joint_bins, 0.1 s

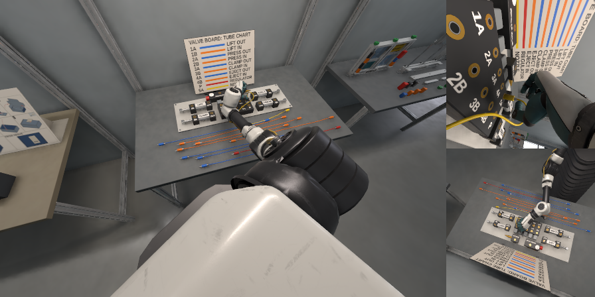R joints 17 30 59 -37 -52 20, 450 -653 87, -28 -76 -58, 92 -38 6, 11, tips 18 29 107, 18 65 108, 6 44 76, -10 41 65, -21 39 58. Torso joints 429. Base. Head -45 60. Camera 40 -53 694, 35 -35 -87, -71 -71 0

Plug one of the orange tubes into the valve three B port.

115 136 145 132 123 134 28 128 129 128 128 128 128 128 128 128 128 128 128 128 128 129 128 128 128 128 128 128
